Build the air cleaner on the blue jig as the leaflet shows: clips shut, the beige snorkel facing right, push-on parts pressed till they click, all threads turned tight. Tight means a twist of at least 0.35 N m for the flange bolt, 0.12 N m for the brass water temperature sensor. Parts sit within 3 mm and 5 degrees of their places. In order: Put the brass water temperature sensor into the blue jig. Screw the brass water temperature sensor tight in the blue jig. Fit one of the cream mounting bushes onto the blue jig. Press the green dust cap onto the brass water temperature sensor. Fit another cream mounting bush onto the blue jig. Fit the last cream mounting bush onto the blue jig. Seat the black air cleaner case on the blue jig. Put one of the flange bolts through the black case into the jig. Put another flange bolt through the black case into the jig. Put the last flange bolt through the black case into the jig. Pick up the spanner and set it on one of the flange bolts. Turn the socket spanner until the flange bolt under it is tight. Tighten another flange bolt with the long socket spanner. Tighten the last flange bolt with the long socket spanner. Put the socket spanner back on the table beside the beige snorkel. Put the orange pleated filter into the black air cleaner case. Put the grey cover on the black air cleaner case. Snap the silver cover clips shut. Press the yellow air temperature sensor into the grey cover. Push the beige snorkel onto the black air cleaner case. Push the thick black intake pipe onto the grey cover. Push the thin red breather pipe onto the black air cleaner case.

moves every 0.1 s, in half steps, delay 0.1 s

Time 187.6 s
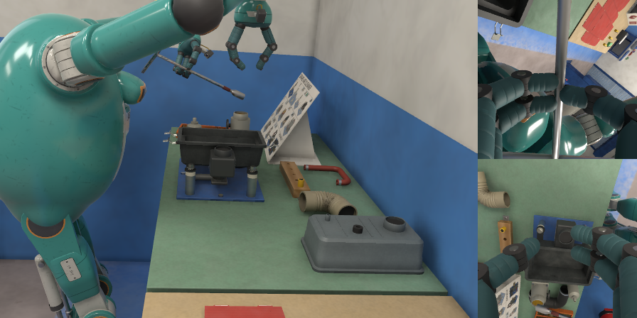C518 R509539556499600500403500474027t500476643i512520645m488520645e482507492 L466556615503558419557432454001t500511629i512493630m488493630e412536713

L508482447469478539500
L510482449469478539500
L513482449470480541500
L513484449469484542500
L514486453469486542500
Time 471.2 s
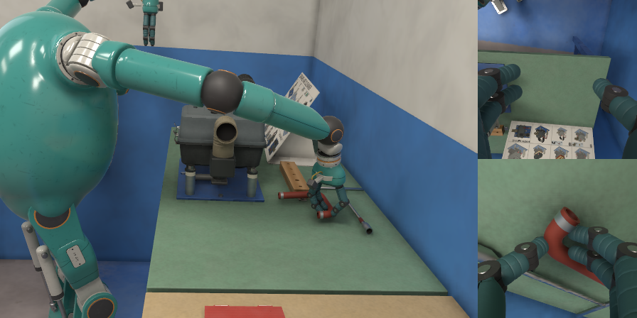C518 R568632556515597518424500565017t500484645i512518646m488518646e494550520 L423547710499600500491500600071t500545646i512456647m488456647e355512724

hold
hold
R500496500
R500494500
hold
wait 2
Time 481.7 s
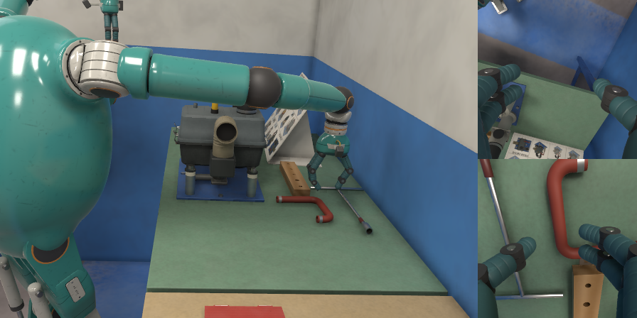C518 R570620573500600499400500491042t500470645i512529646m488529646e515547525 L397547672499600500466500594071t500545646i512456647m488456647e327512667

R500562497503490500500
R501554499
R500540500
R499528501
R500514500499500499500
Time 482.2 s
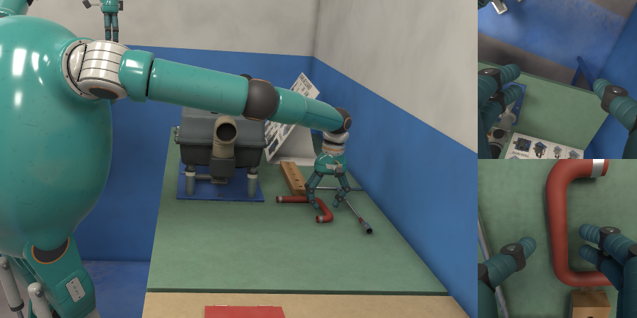C518 R570633572500600500401500485042t500470645i512529646m488529646e514555527 L397547672499600500466500594071t500545646i512456647m488456647e327512667

hold
hold
R500500500
Rt500504500i500496500m500496500
Ri500495500
Rt500504500m500496500
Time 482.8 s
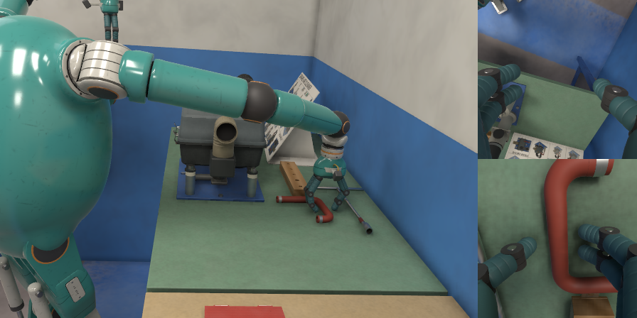C518 R569636572500600500401500485039t500472645i512527646m488527646e513556528 L397547672499600500466500594071t500545646i512456647m488456647e327512667

Rt500504500i500495500m500496500
Rt500504500i500495500m500496500
Rt500504500i500495500m500496500
Rt500504500i500495500m500496500
Rt500504500i500495500m500496500
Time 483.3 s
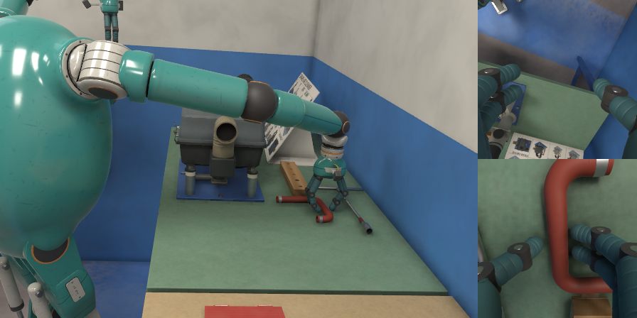C518 R569636572500600500401500485027t500477645i512521646m488522646e513556528 L397547672499600500466500594071t500545646i512456647m488456647e327512667

Rt500504500i500495500m500496500
Rt500504500i500495500m500496500
Rt500504500i500495500m500496500
Rt500499500i500499500m500496500
Rt500499500i500500499m500496500
Rt500507498i500493498m500496499
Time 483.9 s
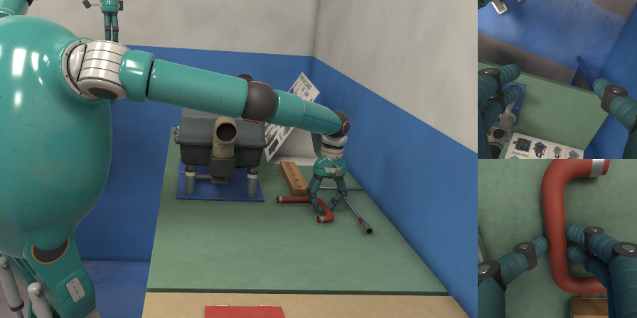C518 R569636572500600500401500485017t500481646i512515647m488516647e513556528 L397547672499600500466500594071t500545646i512456647m488456647e327512667

Rt500524489i500482492m500485493
Rt500536479i500472486m500475487
Rt500538475i500469483m500472484
Rm500472485
Rt500536476
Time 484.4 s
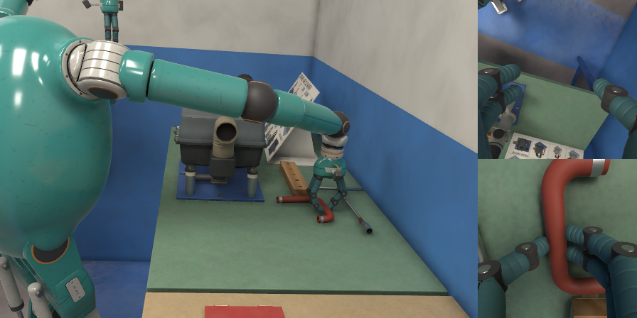C518 R569636572500600500401500485012t500485644i512513646m488514646e513556528 L397547672499600500466500594071t500545646i512456647m488456647e327512667

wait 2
R499454501 L505500538e506488497
R496406502500500497500 L511500579
R493378504500500494500 L513500594
R485378508500500494500 L513504592e533500506
R483376512501500493500 L511502593e537492502
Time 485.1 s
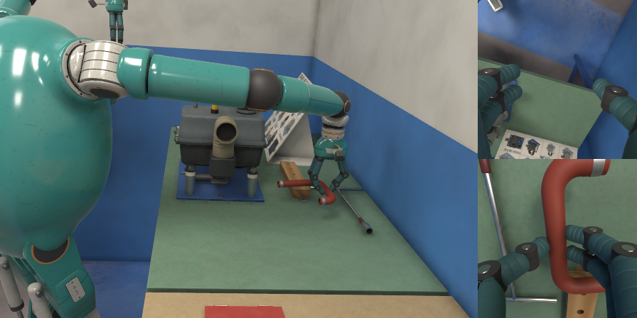C518 R569619572502600500401502484012t500485644i512514646m488514646e515546522 L398547685499600500466500594071t500545646i512456647m488456647e331512668

R483376512501500493500 L512500586e542492502
R485372510501500493500 L507500554e528498502
R483378509500502494500
R483374512501502493500 L500500503
R483374512501500493500
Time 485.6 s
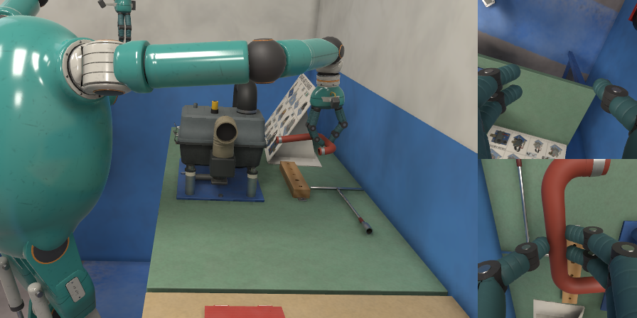C518 R565589575509600501402509485012t500485644i512514646m488514646e515530515 L400547702498600499466500594071t500545646i512456647m488456647e339511669

R483376512500500494500
R483376512500500492500
R472380518501500484500
R458392527502502477500t500535478i500468483m500471485
R432416543502502469500
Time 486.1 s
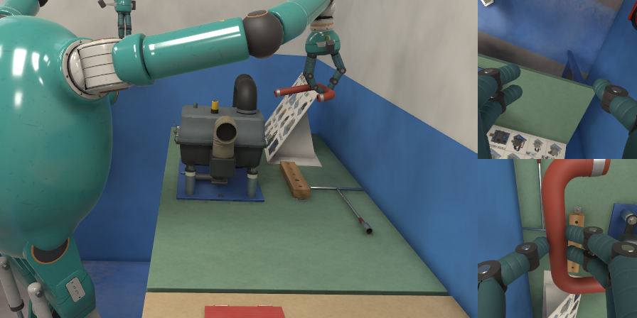C518 R559552579519598502403519485012t500485644i512514646m488514646e512517518 L400547702499600500466500594071t500545646i512456647m488456647e339511669

R410446558502502463500
R397464568504502457500e489472520
R393472570506502453500e486468536
R392476568506502453500e476454552
R390482567504502455500e461434568
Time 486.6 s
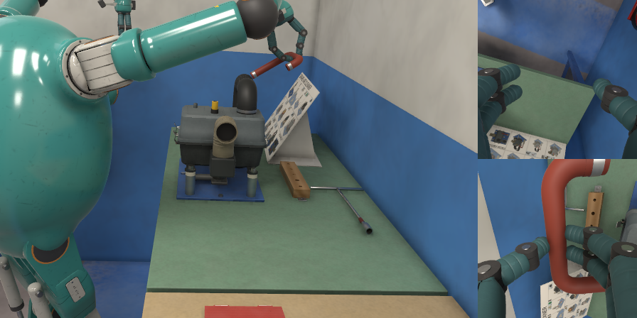C518 R539537593550587504414550488012t500485644i512514646m488514646e509508522 L400547702499600500466499594071t500545646i512456647m488456647e338510668

R390488567504502455500e444422579
R389492566507502455500e425418591
R389494566507502455500e400416603
R390502564506502456500e377426613
R389508566506502456500e354442618
